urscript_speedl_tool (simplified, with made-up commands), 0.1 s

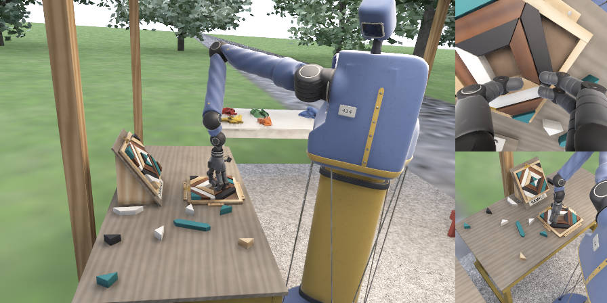R -12 759 1475, 2 100 0, 52 -1 -85, 26, tips 0 -25 159, 15 23 160, -15 23 160. Base. Camera 1659, 2 35 94, 100 -6 0

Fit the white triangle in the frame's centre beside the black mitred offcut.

speedl(in_tool([-0.141, 0.100, 0.001, 0.00, -0.03, 1.54]), a=5)
rq_move(213)
set_thumb([0.000, 0.000, 0.000])
set_index([0.000, 0.000, 0.000])
set_middle([0.000, 0.000, 0.000])
set_base([0.000, 0.000, 0.00])
